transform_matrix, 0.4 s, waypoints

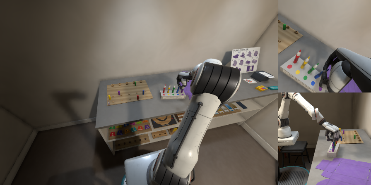R 618 -392 922, 5 -1 -100, 98 -17 5, 0, tips 24 50 154, 27 78 157, 9 64 89, -14 61 79, -31 59 72. Base. Camera 21 135 1520, 70 -17 -69, -24 -97 0
matrix: 0.169 0.984 0.049 0.618 0.986 -0.169 -0.015 -0.392 -0.006 0.050 -0.999 0.922; gripper: 0.000; thumb: 0.024 0.050 0.154; index: 0.027 0.078 0.157; middle: 0.009 0.064 0.089; ring: -0.014 0.061 0.079; little: -0.031 0.059 0.072
base: 0.000 0.000 0.000

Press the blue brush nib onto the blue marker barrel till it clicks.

matrix: 0.169 0.984 0.048 0.618 0.986 -0.169 -0.015 -0.391 -0.006 0.050 -0.999 0.914; thumb: 0.024 0.053 0.153; index: 0.027 0.074 0.155; little: -0.030 0.059 0.073
